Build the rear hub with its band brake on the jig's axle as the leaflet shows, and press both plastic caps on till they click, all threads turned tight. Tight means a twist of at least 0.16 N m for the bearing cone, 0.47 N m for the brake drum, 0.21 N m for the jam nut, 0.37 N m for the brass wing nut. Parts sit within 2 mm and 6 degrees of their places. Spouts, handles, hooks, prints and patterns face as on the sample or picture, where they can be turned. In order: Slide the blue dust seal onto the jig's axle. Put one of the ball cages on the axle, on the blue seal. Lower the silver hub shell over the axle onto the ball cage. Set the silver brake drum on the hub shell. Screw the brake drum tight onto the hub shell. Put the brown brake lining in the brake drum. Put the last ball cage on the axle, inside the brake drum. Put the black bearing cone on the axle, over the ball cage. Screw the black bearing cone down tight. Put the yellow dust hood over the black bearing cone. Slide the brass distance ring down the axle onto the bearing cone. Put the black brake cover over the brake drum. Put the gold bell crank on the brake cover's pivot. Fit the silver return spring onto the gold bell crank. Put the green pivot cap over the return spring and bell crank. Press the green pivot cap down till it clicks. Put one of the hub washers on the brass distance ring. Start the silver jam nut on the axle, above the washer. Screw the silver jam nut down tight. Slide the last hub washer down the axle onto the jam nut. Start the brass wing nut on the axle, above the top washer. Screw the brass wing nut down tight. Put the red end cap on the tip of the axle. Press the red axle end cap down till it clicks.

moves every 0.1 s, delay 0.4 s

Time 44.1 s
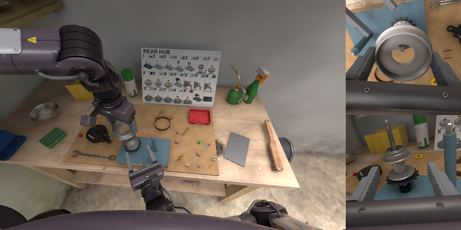C551 R463626311456500590590508544070e565623253 L457604318500600500407500536079e396516282

R498499503
L501499498
hold
hold
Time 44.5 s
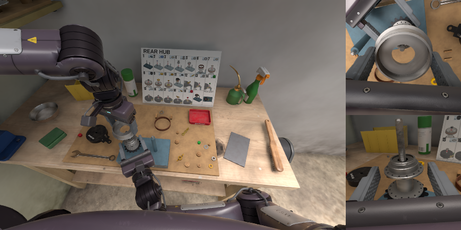C551 R456626320456500590590500544070e560621259 L458605318500600499407500537079e396516282

hold
hold
R503499498 L502499499
hold
R502500499 L502499499
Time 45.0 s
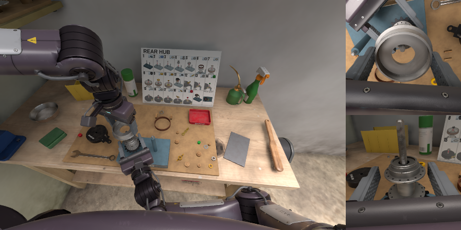C551 R456626321456500590590500544070e560621259 L458605318500600500407500537079e395516282

hold
R501499499
hold
L501502498
L501507498
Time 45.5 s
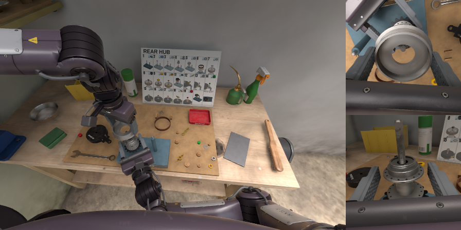C551 R456626321456500590590500544070e561621259 L458605318500600500407500537079e396516282

L501516498
L501523498
L501523499
L501518499
L501512498
